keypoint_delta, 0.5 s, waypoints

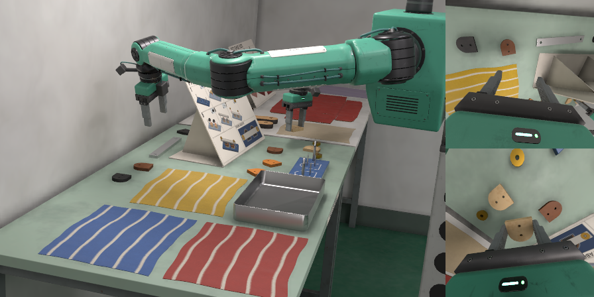R 288 534 2300, -1 100 0, -74 -1 -68, 55. L -172 441 1939, 12 95 29, 43 -31 85, 77. Base. Camera 614, 2 26 96, 100 -6 0

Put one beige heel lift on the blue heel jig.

R504462345479500498528501497 L500500500 B500500500
